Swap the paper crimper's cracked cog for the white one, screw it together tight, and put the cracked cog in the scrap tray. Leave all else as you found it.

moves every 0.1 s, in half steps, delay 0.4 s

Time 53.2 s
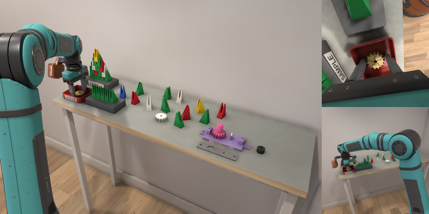C531 R403647515500600500450500414057

R550390480531512498500
R574414470546516497500
R591446464556520497500
R599468462561522498507
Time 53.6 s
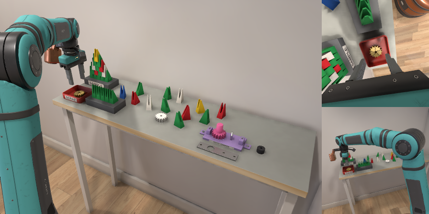C531 R405626515500600504449503414057

R601484463563522499500
R603490462564520501500
R606490459563520504500
R611490453559520505500
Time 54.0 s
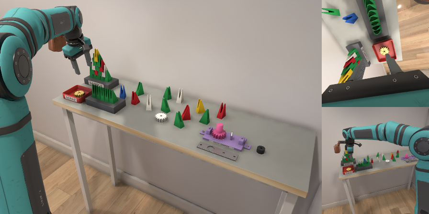C531 R419615509503595532440528425064

R615492447547522503500
R620494442532522502500
R623498439510524505500
R623502434489524510500
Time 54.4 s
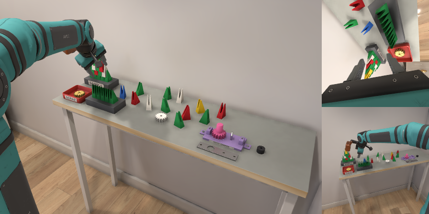C531 R440613502508575566430551450064

R618506432468524517500
R612508432454522520500
R605508432445522523500
R602508433443522524500
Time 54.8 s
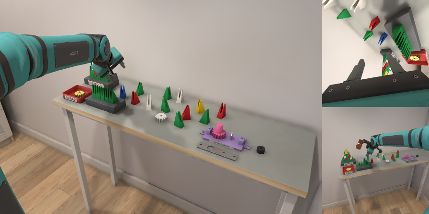C531 R458613493514570570423552463064

R599508432440522523500
R597514432440522521500
R592532434441520518500
R583552442446520516500
